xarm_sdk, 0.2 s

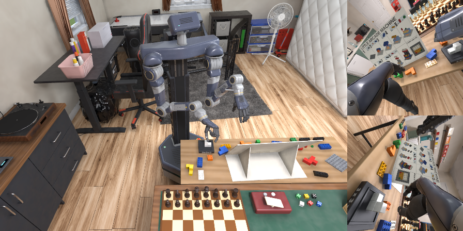R 490 57 105, 62 -25 -74, 48 87 11, 19, tips 15 23 125, 15 70 125, 6 43 75, -10 41 66, -21 39 60. L 380 278 162, 0 0 -100, -100 0 0, 96, tips 15 12 123, 21 -106 124, 4 -106 125, -13 -107 122, -28 -104 102. Base. Camera 1274 -323 1021, -76 14 -64, 23 97 -5
right.set_servo_cartesian([490.2, 57.2, 104.7, 171.8, 41.4, 145.4])
right.set_gripper_position(167)
right.move_thumb(15.2, 23.0, 124.6)
right.move_index(15.4, 70.2, 125.1)
right.move_middle(6.2, 43.4, 74.5)
right.move_ring(-10.4, 40.6, 65.9)
right.move_little(-21.3, 38.5, 60.1)
left.set_servo_cartesian([379.8, 278.5, 162.0, 179.9, 0.0, -90.0])
left.set_gripper_position(850)
left.move_thumb(15.0, 12.0, 123.1)
left.move_index(21.1, -105.7, 124.2)
left.move_middle(4.0, -106.2, 125.3)
left.move_ring(-12.6, -106.9, 121.5)
left.move_little(-28.2, -104.4, 102.2)
base.move(0.0, 0.0, 0.0)

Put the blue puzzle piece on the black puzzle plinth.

right.set_servo_cartesian([496.6, 62.1, 101.8, 170.8, 34.4, 139.2])
right.set_gripper_position(165)
right.move_thumb(15.3, 23.5, 124.6)
right.move_index(15.4, 70.1, 125.9)
right.move_middle(6.1, 43.4, 74.5)
right.move_ring(-10.4, 40.5, 66.0)
right.move_little(-21.0, 38.6, 60.1)
left.set_servo_cartesian([379.7, 278.6, 162.0, 179.9, 0.0, -90.0])
base.move(0.0, 0.1, 0.0)
